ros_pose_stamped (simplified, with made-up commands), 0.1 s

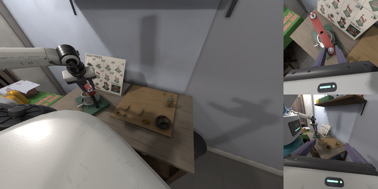R 376 -294 410, 22 96 -19, 97 -23 -6, 128. L 248 609 195, 16 41 -90, 94 -34 1, 38. Base. Head 43 41. Camera 131 57 552, 55 51 -66, 68 -73 0
right_pose: {position: {x: 0.3757, y: -0.2943, z: 0.4099}, orientation: {x: -0.617, y: -0.461, z: -0.485, w: 0.415}}
right_gripper: {position: 0.1280}
left_pose: {position: {x: 0.2482, y: 0.6087, z: 0.1952}, orientation: {x: -0.797, y: -0.560, z: -0.188, w: 0.127}}
left_gripper: {position: 0.0378}
base: {forward: 0.0000, left: 0.0000, turn_left: 0.000}
head: {pan: 0.752, tilt: 0.721}

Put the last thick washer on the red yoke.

right_pose: {position: {x: 0.3757, y: -0.2943, z: 0.4100}, orientation: {x: -0.617, y: -0.461, z: -0.485, w: 0.415}}
left_pose: {position: {x: 0.2480, y: 0.6090, z: 0.1952}, orientation: {x: -0.797, y: -0.560, z: -0.187, w: 0.127}}
head: {pan: 0.750, tilt: 0.721}
